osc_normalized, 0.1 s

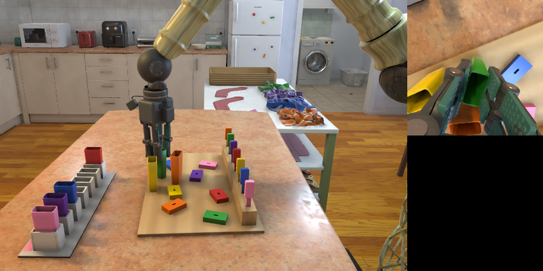R 617 -629 86, 0 0 -100, -97 -24 0, 23. Base. Camera 1112 126 454, -62 -71 -34, -75 66 1

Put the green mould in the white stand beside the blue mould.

[0.002, -0.005, 0.076, 0.000, 0.000, 0.000, 0.63, 0.000, 0.000, 0.000]
